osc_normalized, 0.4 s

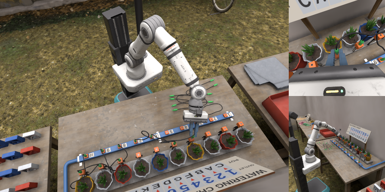R 715 -49 176, 56 -44 -70, -62 -79 1, 12. Base. Camera 802 -364 969, -45 26 -85, 56 83 -5

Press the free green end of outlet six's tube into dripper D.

[0.003, 0.002, -0.046, -0.011, -0.006, -0.001, 0.99, 0.000, 0.000, 0.000]
